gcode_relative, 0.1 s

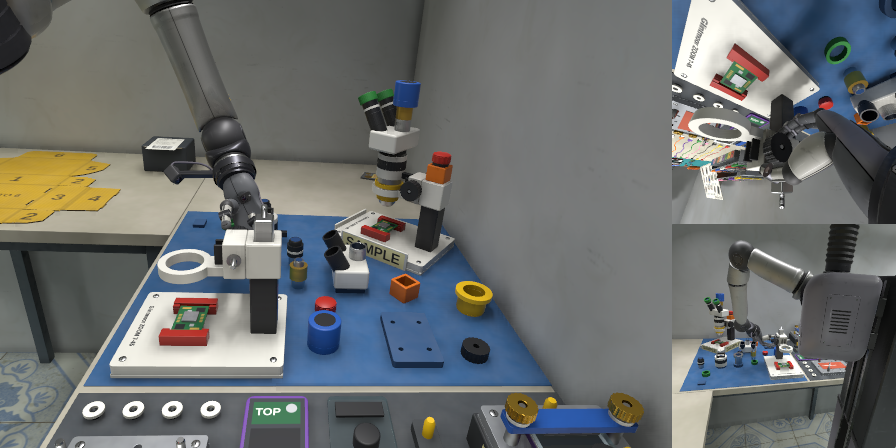R 220 -367 138, -94 -34 -2, 19 -47 -86, 44, tips 12 10 104, 18 65 104, 5 68 104, -8 34 54. Base. Camera -266 -606 413, 89 19 -42, 24 -97 7

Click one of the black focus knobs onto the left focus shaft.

G91 G1 X6.8 Y1.9 Z-0.3 A0.0 B-0.2 C-0.1 S64.6
M100 (middle) -0.1 2.0 0.0
